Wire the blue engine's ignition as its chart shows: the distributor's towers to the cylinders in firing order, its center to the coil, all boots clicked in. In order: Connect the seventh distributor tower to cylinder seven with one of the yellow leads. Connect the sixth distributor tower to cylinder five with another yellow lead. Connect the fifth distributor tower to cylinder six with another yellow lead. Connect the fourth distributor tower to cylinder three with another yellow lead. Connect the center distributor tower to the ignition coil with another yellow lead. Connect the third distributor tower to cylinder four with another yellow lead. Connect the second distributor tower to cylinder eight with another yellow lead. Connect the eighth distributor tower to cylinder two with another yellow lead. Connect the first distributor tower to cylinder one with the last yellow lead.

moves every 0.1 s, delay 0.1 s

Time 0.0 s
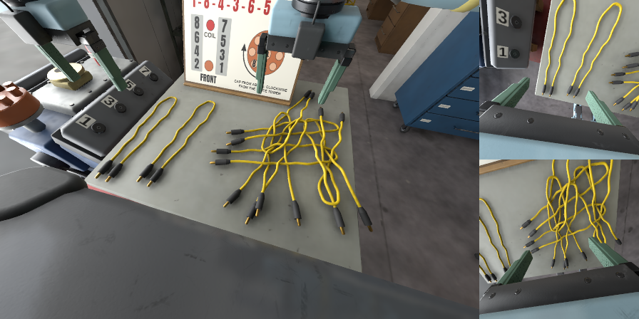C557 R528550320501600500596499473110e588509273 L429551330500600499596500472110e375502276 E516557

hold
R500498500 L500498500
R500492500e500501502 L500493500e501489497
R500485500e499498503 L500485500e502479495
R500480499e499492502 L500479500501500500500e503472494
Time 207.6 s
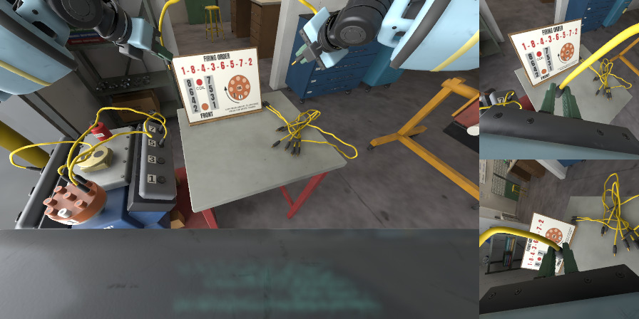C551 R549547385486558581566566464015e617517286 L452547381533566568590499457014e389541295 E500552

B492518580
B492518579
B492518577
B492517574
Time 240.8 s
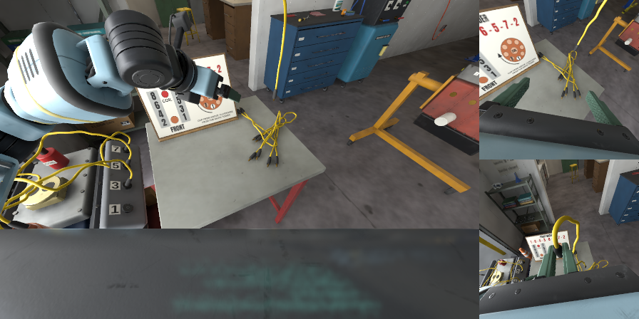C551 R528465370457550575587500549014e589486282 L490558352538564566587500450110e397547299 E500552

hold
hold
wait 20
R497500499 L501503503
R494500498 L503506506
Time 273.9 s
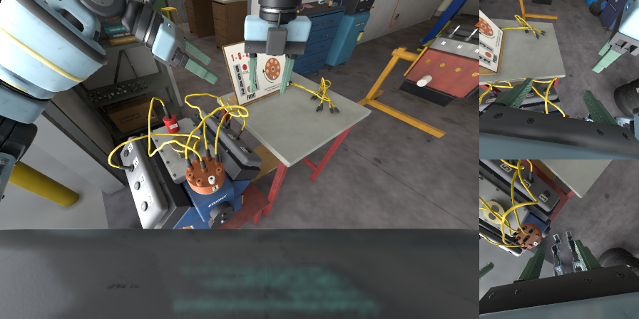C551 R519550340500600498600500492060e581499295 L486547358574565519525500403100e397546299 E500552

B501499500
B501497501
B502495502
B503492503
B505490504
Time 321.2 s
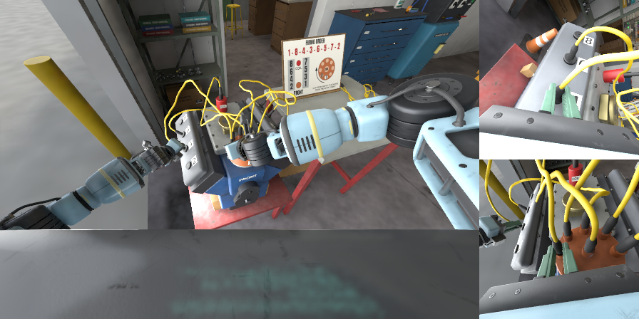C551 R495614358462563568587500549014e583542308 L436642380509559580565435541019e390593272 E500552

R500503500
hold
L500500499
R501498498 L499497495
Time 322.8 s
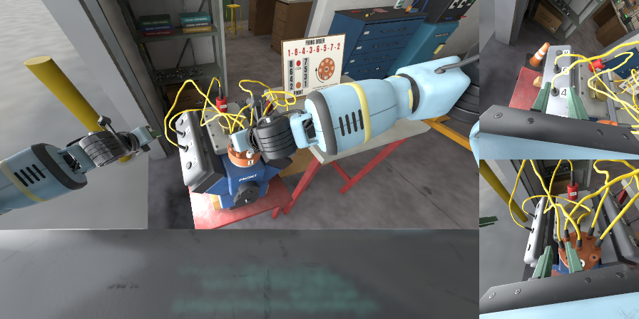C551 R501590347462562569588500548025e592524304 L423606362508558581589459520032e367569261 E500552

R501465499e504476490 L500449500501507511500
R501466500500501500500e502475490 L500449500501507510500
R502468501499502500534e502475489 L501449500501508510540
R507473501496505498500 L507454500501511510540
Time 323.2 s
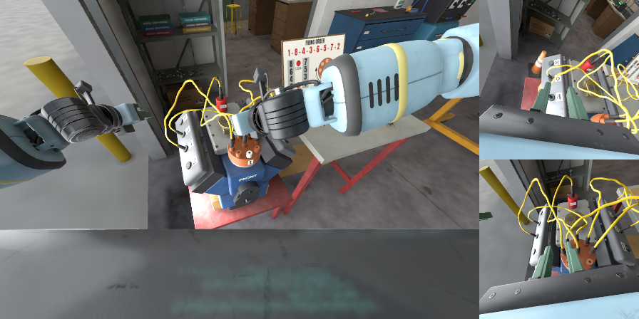C551 R502574346462560570588500548025e595514299 L423583362508558581596473509032e366560262 E500552

R512475502493507496500 L516457501502514509540
R516483502488510495500 L530469500500520507540
R519485503485512495500 L543476500499527505536e509491518
R521486502483513494500 L551481500500530504500e512492522
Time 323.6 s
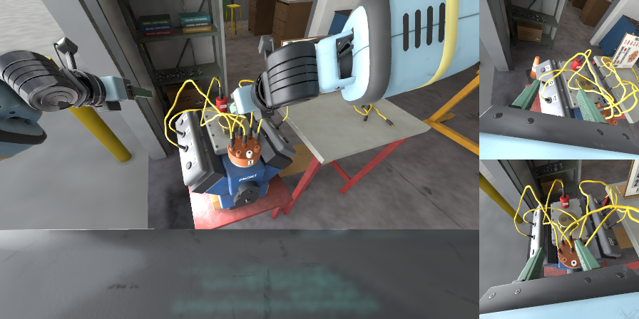C551 R507564347472569567592500539059e594504294 L430565363519558579598486487079e367555267 E500552

R521487501483513495500 L554483499500531504500
R521489500482513496500 L554486498500532505500
R520486501482513496500 L554483498501532504500
R520486500482513497500 L553484497501532504500
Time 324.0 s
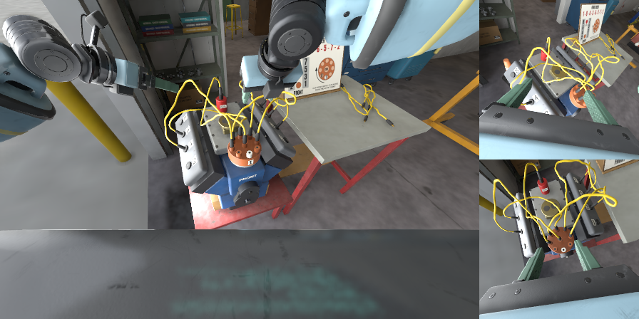C551 R516558347489585551598501520059e593499292 L453558362548561563583492444100e374552278 E500552

R519487499482513498500 L552484497502532504500
R517488500484512499500e493498501 L551484497502531504500
R514490500486510499500 L547485497502529503500
R510492500490507500500 L536489497502523502500
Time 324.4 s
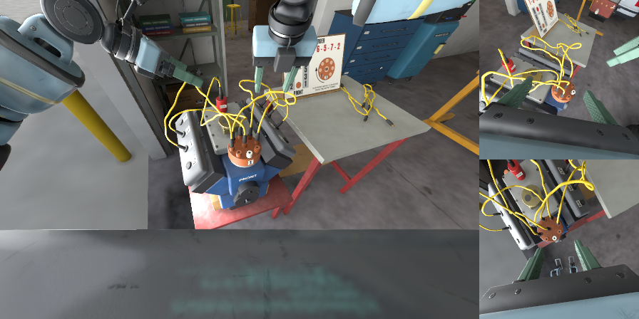C551 R524552348499596528600501501059e590499293 L475551361569563536548497413100e388551293 E500552

R506496499494504500500 L523495498501515501500
R503497499497502500500 L511496499501507501500
hold
hold
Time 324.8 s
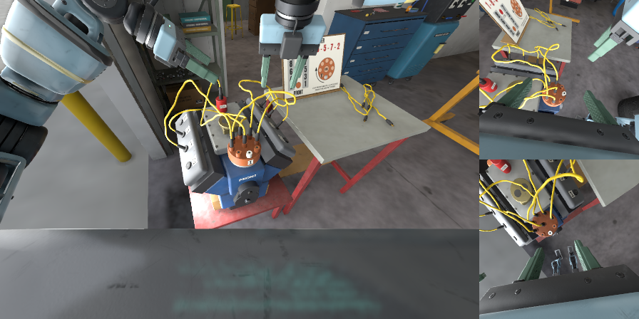C551 R527550347501598517600500494059e589499293 L487547360574564519525500403100e399549300 E500552

R500501501
R500501501
hold
hold
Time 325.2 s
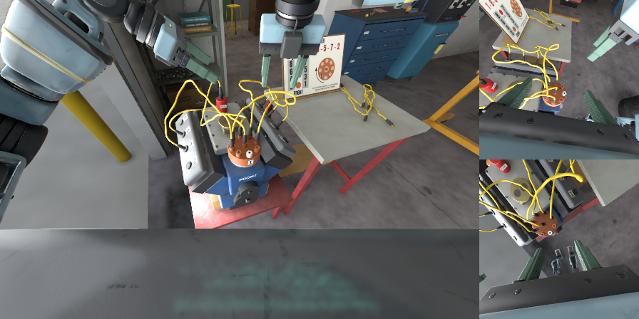C551 R527550348501598517600500494059e589499293 L487547360574565520526500403100e399549300 E500552

L499501500
hold
hold
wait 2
B501498500
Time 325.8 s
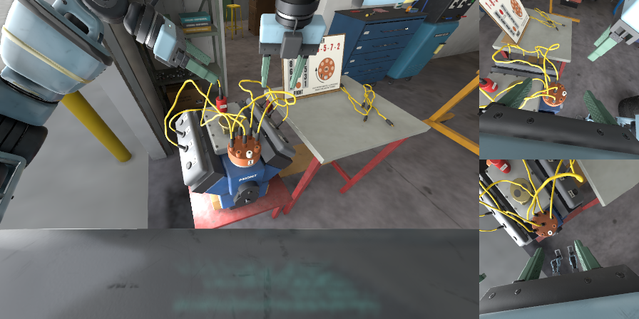C551 R527550348501598517600500494059e589499293 L486548360574564520526500403100e399549300 E500552

B502496501
L501500501 B503494501
B504492501
B504489501
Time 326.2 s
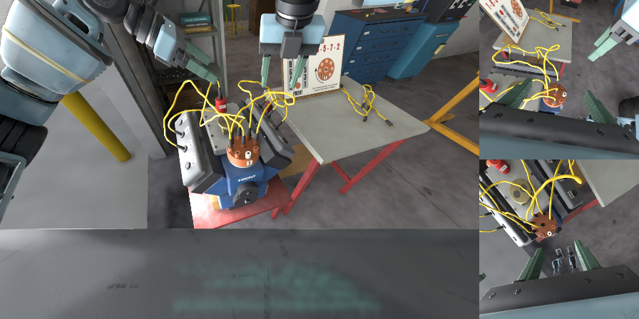C551 R527550348501598517600500494059e589499293 L486548360574564520526500403100e398549300 E500552

B505487502
B506486502
B508484502
B509482502
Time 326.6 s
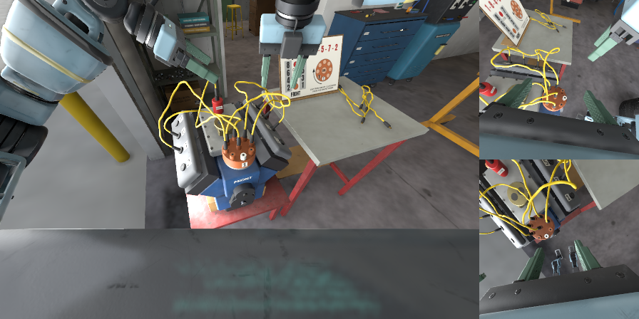C551 R527550348501598517600500494059e588499293 L486547360574564520526500403100e398549300 E500552

B509480503
B510478503
B511476503
B511474503
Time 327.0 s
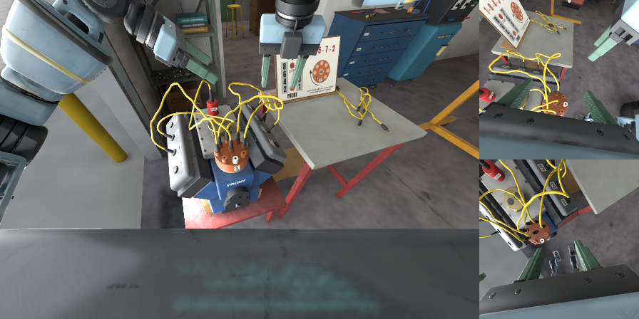C551 R527550348501598517600500494059e588499293 L486547360574564520526500403100e398549300 E500552

B512473504
B513471504
B514470504
B514468504
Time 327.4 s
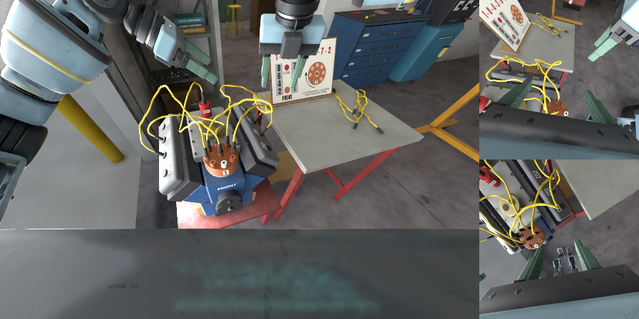C551 R527550348501598517600500494059e588499293 L486547360574564520526500403100e397549300 E500552

B515467504
B516466505
B516465505
B516464505
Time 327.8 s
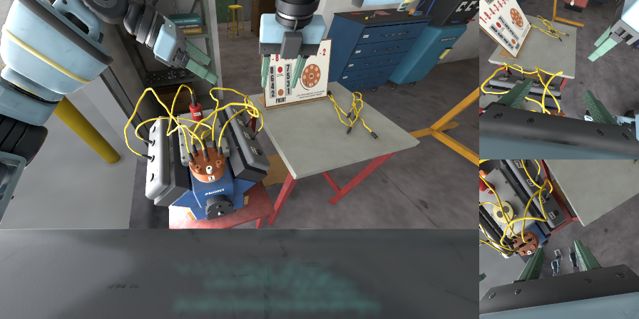C551 R527550348501598517600500494059e587499292 L486547360574564520526500403100e397549300 E500552

B517463505
B517462505
B518461505
B518460505
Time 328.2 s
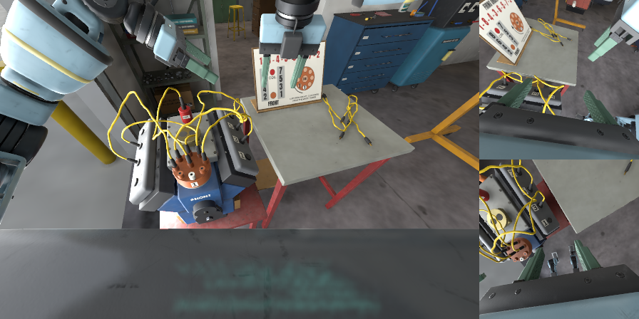C551 R527550348501598517600500494059e587499292 L486547360574564520526500403100e397549299 E500552

B518460505
B518460505
B519459505
B519459506
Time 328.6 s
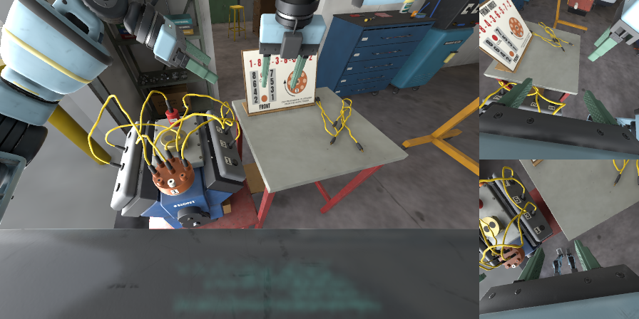C551 R527550348501598517600500494059e587499292 L486547360574564520526500403100e397549299 E500552

B518459506
B518460505
B518460505
B519460506
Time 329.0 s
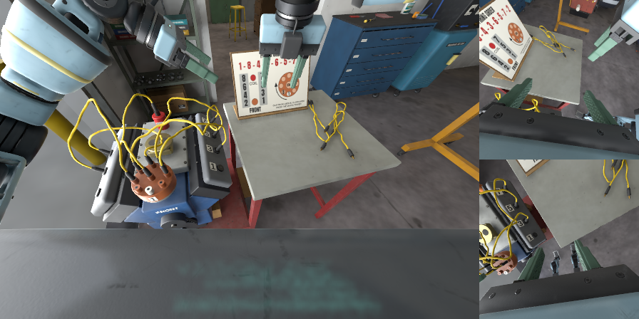C551 R527550348501598517600500494059e587499292 L486547360574564520526500403100e397549299 E500552

B518460506
B518460505
B518461505
B517462505
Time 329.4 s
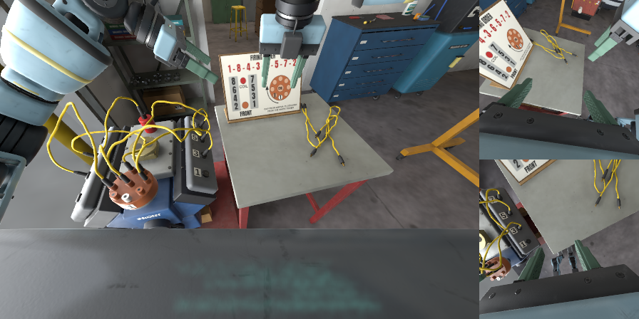C551 R527550348501598517600500494059e587499292 L486548360574564520526500403100e397549299 E500552

B517463505
B517463505
B516464505
B515466504
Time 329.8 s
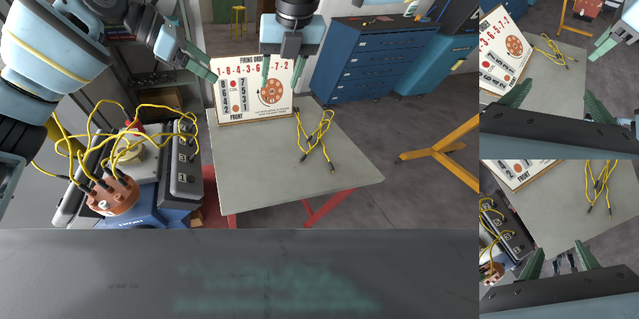C551 R527550348501598517600500494059e587499292 L486547360574564520526500403100e397549300 E500552

B515467504
B515468504
B514469504
B513471504
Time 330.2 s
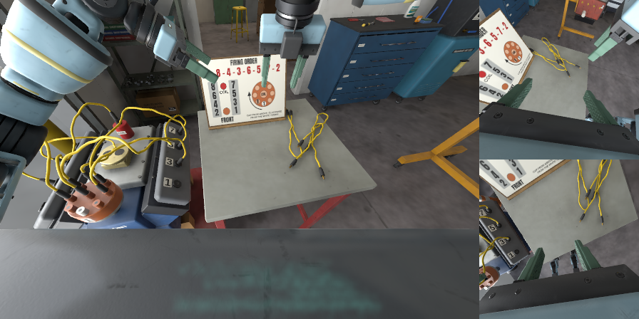C551 R527550348501598517600500494059e587499293 L486547360574564520526500403100e397549300 E500552

B512473504
B512474503
B511476503
B510478503
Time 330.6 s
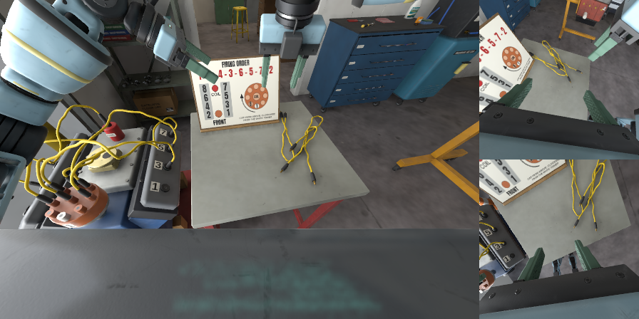C551 R527550348501598517600500494059e588499293 L486547360574564520526500403100e398549300 E500552

L500500500 B509479503
B509481503
B508483502
B507485502
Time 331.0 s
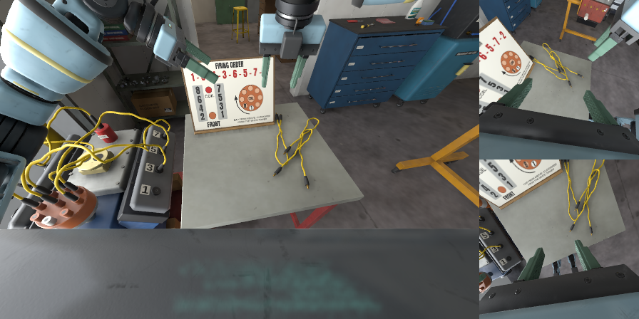C551 R527550348501598517600500494059e588499293 L486547360574565520526500403100e398549300 E500552

B505487502
B504489501
B504491501
B503494501
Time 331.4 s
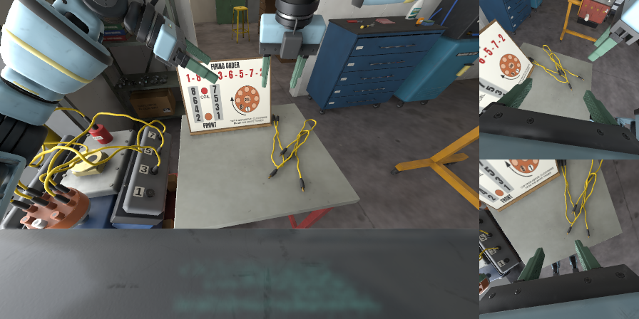C551 R527550348501598517600500494059e588499293 L486547360574565520526500403100e398549300 E500552

B502496501
hold
hold
hold
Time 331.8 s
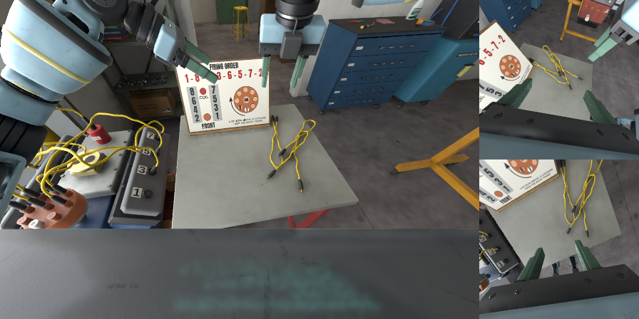C551 R527550348501598517600500494059e589499293 L486547360574565520526500403100e399549300 E500552

R502508499498502500500
R504519499494504501500
R507534499490507501500
R510545498486510502500
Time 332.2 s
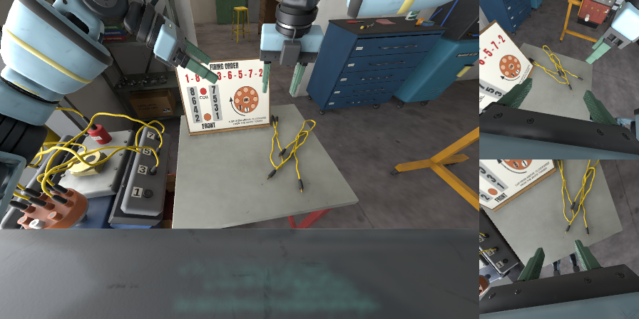C551 R528555347501599512599501490059e589501295 L486547360574564520526500403100e399549300 E500552

R511553497484512503500e503528514
R511555497483513504500e503530513
R511555497483513505500
R511556497483513505500
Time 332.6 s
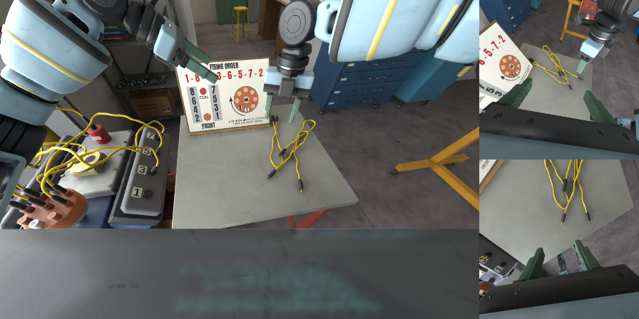C551 R532578346496599488596501472059e591513300 L486547360574564520526500403100e399549300 E500552

R511556497484513506500
R510555497484514507500e505541507
R509554498485513508500e503541505
R509554498486513508500e502544504
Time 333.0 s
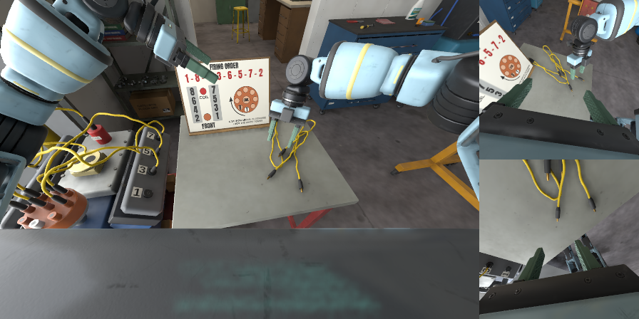C551 R537602345482592466588500453059e593531305 L486547360574564520526500403100e399549300 E500552

R509553498486512509500e500546502
R508547499487512509500e497542500
R506535499491509507500
R503523499495505504500
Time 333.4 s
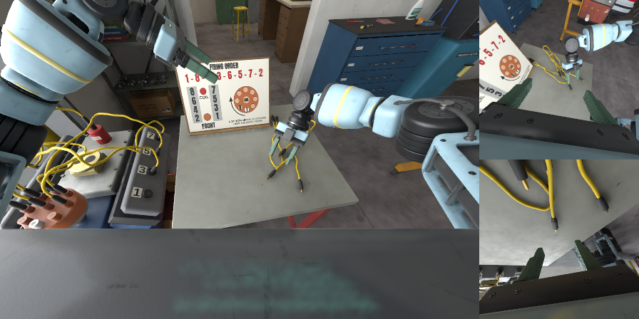C551 R540623345463580453578500438059e593550306 L486547360574564520526500403100e399549300 E500552

R501510500498503502500
hold
R501500500500500500500
hold
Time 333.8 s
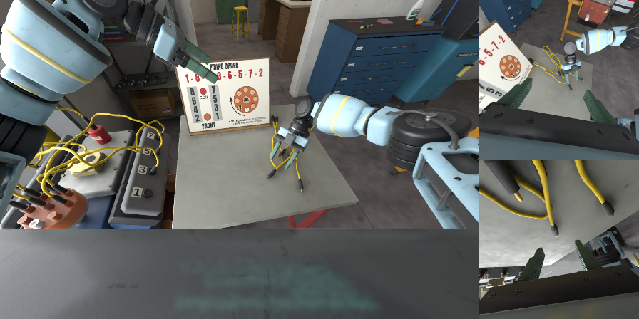C551 R541627345459578452576500435059e592556305 L486547360574564520526500403100e399549300 E500552

R499502500500500500471
R495508497501501499500
R492515494501502499500
R490521492501502499500
R490524493501502499500
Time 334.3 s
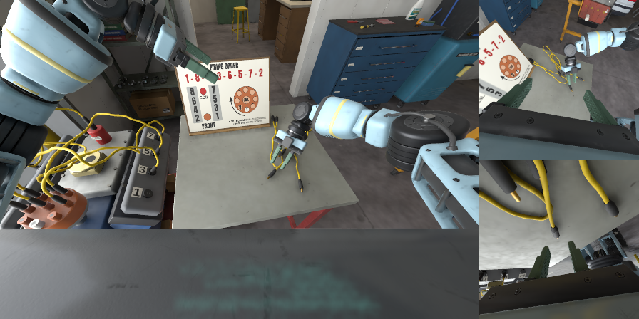C551 R539630344459578453575500434030e592557305 L486547360574564520526500403100e399549300 E500552

R493522495
R496517497
R498512498
R499508498
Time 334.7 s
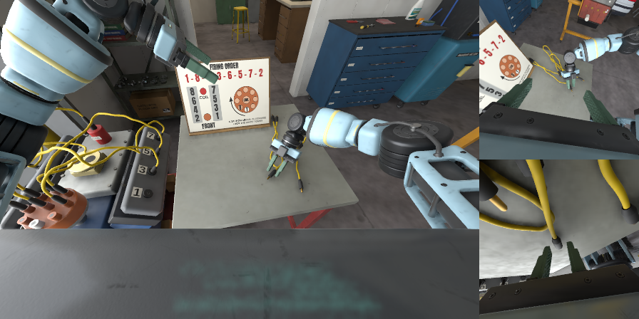C551 R536639341459579455574500433030e591562305 L486547360574564520526500403100e399549300 E500552

R500504499
R500502500
hold
hold
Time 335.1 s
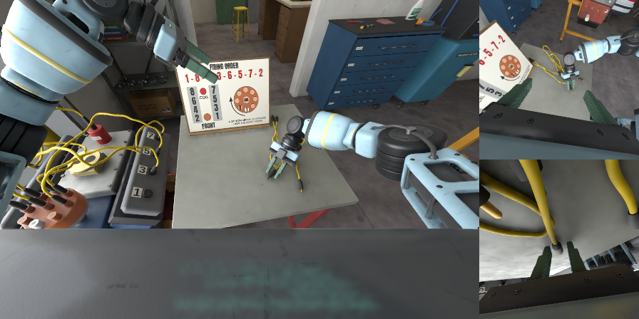C551 R536642341459579455574500433030e590564304 L486547360574564520526500403100e399549300 E500552

R500500500500500500485
hold
hold
hold
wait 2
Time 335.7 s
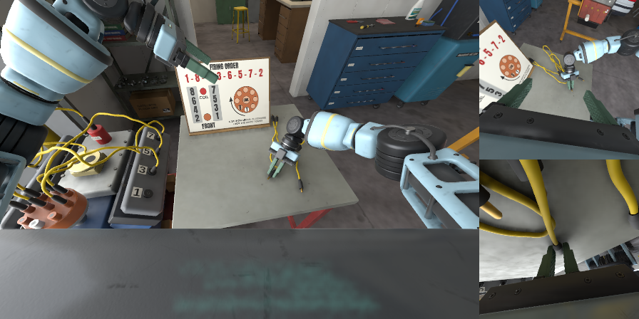C551 R536642341459579455574500433016e590564304 L486547360574564520526500403100e399549300 E500552

R500500500500500500492
R500500500500500500492
R500500500500500500493
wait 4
R500493500 L500500500500500500510
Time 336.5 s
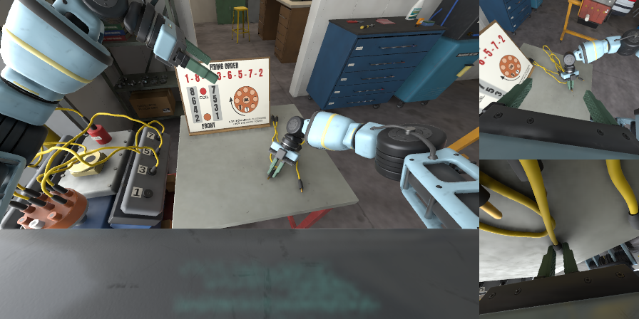C551 R536642341459579455574500433015e590564304 L486547360574564520526500403100e399549300 E500552

R500485500e506486501
R501473501502499499500
R503465502503496498500
R506460504507490495500
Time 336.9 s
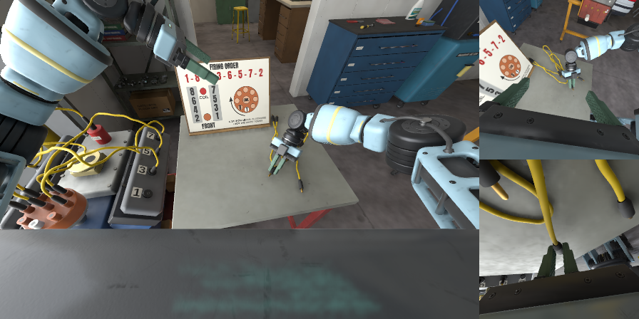C551 R536633341460580456575500434015e592558305 L486547360574564520526500403110e399549300 E500552

R510459505511484492500
R513458507515479490500e502457501
R514459508517477490500e501456498
R513458509518476492500e505458495
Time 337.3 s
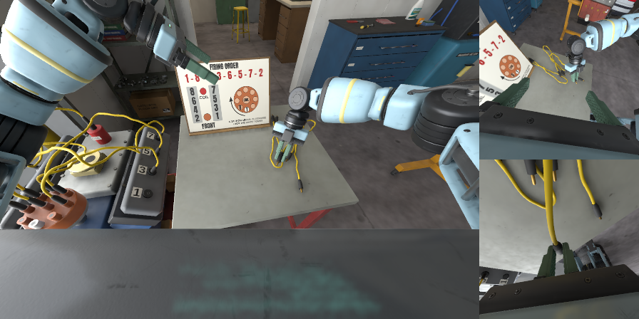C551 R541616343481591464589501455015e595543305 L486547360574564520526500403110e399549300 E500552

R513457510519476494500
R512459510519476495500
R511455511520476497500
R510456511521476499500e520471481
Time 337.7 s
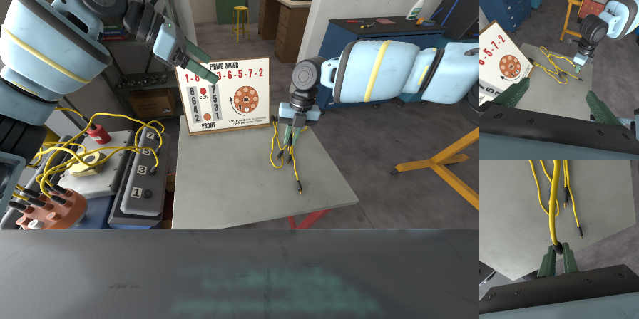C551 R546597347498599488599501489015e599526301 L486547360574564520526500403110e399549300 E500552

R509456511521476501500e523475479
R509456511520476503500e526481477
R508457510520476505500
R507454510520476507500 L500501500
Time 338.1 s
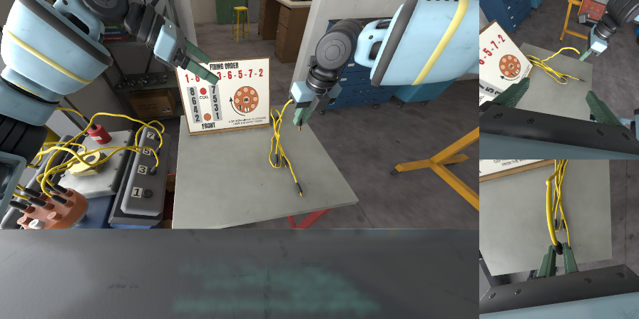C551 R550579352494598518597501526015e609516293 L486548360574564520526500403110e399549300 E500552

R507455509519476508500 L500505500
R506455509518477510500 L500509500
R505454508517477512500e526507477 L500512500
R505455507516476513500e522509480 L500517499
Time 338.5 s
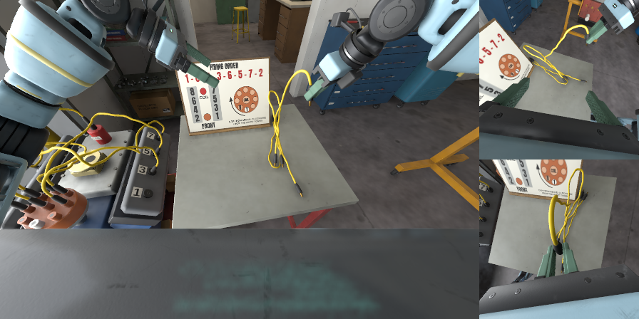C551 R553559356472588539581501558015e622517282 L486550360574564520526500403110e399550300 E500552

R504454506515476514500 L500521499
R504454505513478514500 L499524499
R503454504510482513500 L499528499
R502454503506488509500 L499528499
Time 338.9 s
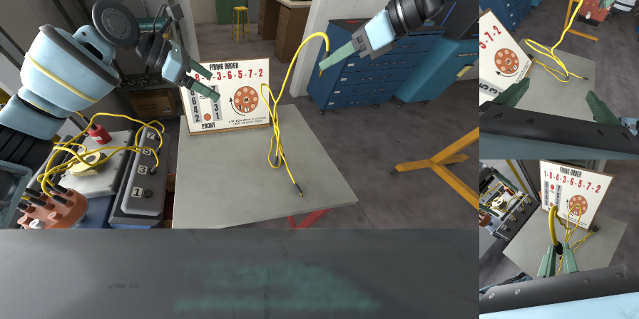C551 R554539358442571541558500582015e630521276 L486560360574565520526500403110e397555298 E500552

R501455501503494505500e493488504 L499528500
R499456500e490481503 L499528499
R499455500 L499528498
R500454500 L499523500
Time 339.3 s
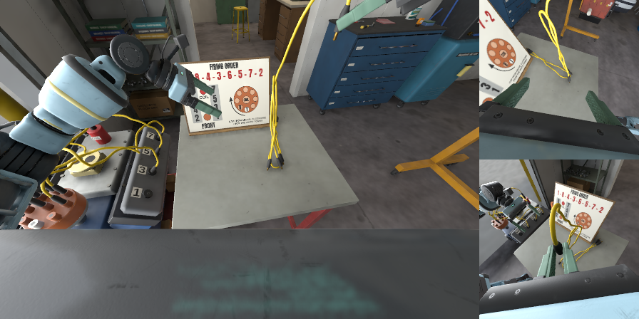C551 R555520358435565538551500586015e627518277 L486572359574564520526500403110e395562296 E500552

R500457501500500500500 L499524500
R499457500 L500519500
R499460500e482478504 L500514499
R500469500e485482503 L500510499
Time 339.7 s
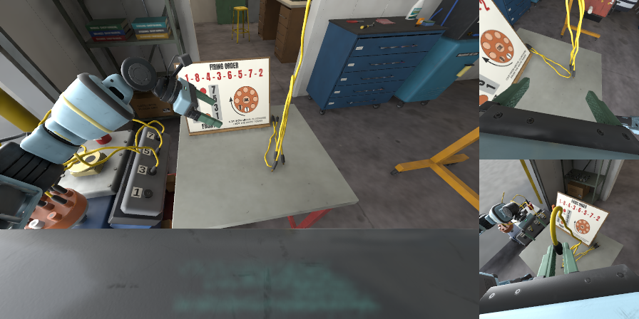C551 R555501358435565538550500586015e620510280 L486581359574564520526500403110e394566294 E500552

R500480500e490487501 L500506500
R500492501e496496500 L500504500
hold
hold
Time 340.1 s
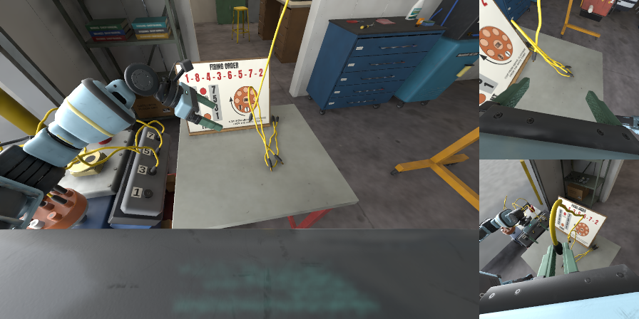C551 R555493358435565538551500586015e616504280 L486583359574564520526500403110e394568293 E500552

hold
L500500500
hold
hold
